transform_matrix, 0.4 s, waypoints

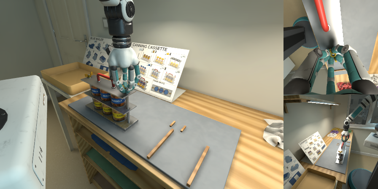R 408 204 1014, 0 0 -100, 71 -71 0, 15, tips 0 -12 147, 19 -8 146, 13 18 146, -7 11 148, -10 -2 147. Base. Camera 227 -247 1252, 43 76 -48, 87 -49 -1
matrix: 0.708 0.706 -0.004 0.408 0.706 -0.708 -0.001 0.204 -0.004 -0.002 -1.000 1.014; gripper: 0.015; thumb: 0.000 -0.012 0.147; index: 0.019 -0.008 0.146; middle: 0.013 0.018 0.146; ring: -0.007 0.011 0.148; little: -0.010 -0.002 0.147
base: 0.000 0.000 0.000

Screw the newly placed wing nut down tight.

matrix: 0.708 0.706 -0.004 0.411 0.706 -0.708 -0.001 0.201 -0.003 -0.002 -1.000 1.022; gripper: 0.025; thumb: 0.000 -0.019 0.146; index: 0.025 -0.009 0.146; middle: 0.016 0.023 0.146; ring: -0.011 0.016 0.147; little: -0.016 -0.004 0.146
